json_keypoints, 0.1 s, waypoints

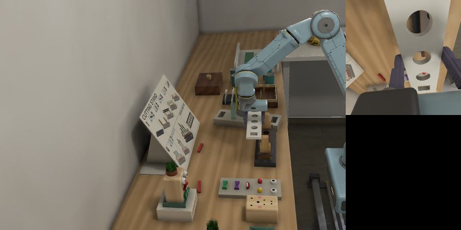R 499 -28 156, 0 -1 -100, -100 0 0, 55. Camera 439 1421 959, 22 -86 -46, -98 -19 -11
{"arm": {"points": [498.5, -26.8, 276.3, 536.1, -28.1, 156.4, 461.3, -27.8, 156.2]}}

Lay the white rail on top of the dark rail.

{"arm": {"points": [457.1, -55.5, 280.6, 489.6, -55.3, 160.5, 424.5, -57.7, 160.6]}}
